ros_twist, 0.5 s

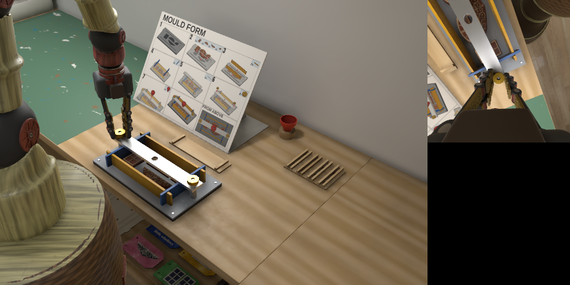R 170 426 78, 0 0 -100, -95 -31 0, 26. Base. Camera 319 -649 834, 8 79 -60, 100 -10 1

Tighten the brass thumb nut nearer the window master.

twist: {linear: {x: -0.001, y: 0.000, z: 0.000}, angular: {x: 0.00, y: -0.01, z: -0.70}}
gripper: {position: 0.037}
cmd_vel: {linear: {x: 0.000, y: 0.000}, angular: {z: 0.000}}
